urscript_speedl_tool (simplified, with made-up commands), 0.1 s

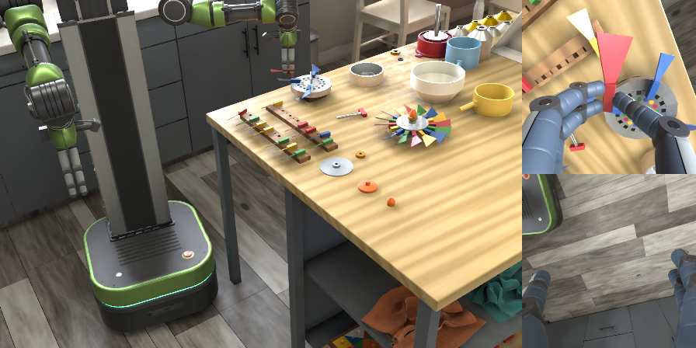R -480 764 1157, 0 100 0, 35 0 -94, 126, tips 0 -75 146, 12 74 147, -12 74 147. L 45 869 1903, -1 100 -5, 8 5 100, 8, tips 0 12 144, 12 -12 146, -12 -13 146. Base. Camera 1810, -3 56 82, 100 6 0

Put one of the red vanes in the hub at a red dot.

right: speedl(in_tool([0.000, 0.000, 0.000, 0.00, 0.00, 0.00]), a=5)
right: rq_move(0)
right: set_thumb([0.000, 0.000, 0.000])
right: set_index([0.000, 0.000, 0.000])
right: set_middle([0.000, 0.000, 0.000])
left: speedl(in_tool([-0.010, 0.183, -0.009, -0.01, 0.10, 1.41]), a=5)
left: rq_move(255)
left: set_thumb([0.000, 0.000, 0.000])
left: set_index([0.000, 0.000, 0.000])
left: set_middle([0.000, 0.000, 0.000])
set_base([0.000, 0.000, 0.00])
